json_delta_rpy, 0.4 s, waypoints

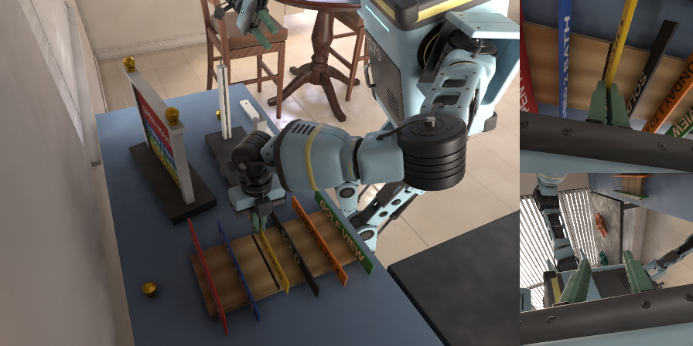R 420 -41 345, -42 82 -40, 26 -31 -91, 44. L 503 401 95, -3 10 -99, -96 -27 0, 4. Base. Camera 564 902 761, -9 -71 -70, -99 12 0

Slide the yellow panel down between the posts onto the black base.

{"right": {"position": {"x": 0.1, "y": -0.4, "z": -0.1}, "rotation": {"roll": 0.0, "pitch": -0.1, "yaw": 0.0}}, "left": {"position": {"x": 3.4, "y": -77.8, "z": 141.0}, "rotation": {"roll": -0.4, "pitch": 0.5, "yaw": 0.1}, "grip": 0.00}}
